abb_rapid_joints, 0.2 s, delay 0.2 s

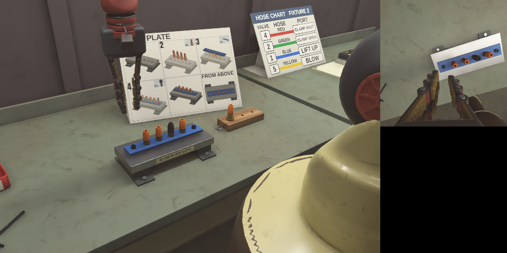R joints 12 0 56 75 0 48 24, 572 -112 1061, 0 0 -100, -58 -82 0, 20. Torso joints 337. Base. Camera 34 384 1392, 51 -71 -49, -81 -58 0
MoveAbsJ [11.7,0.2,56.1,75.0,0.0,48.4,23.5], vmax, fine, tool0;
g_MoveTo 20.0;
Set_torso [337.3];
Set_base [0.0,0.0,0.0];

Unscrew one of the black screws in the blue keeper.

MoveAbsJ [11.7,0.8,56.5,74.9,0.0,47.6,23.6], vmax, fine, tool0;
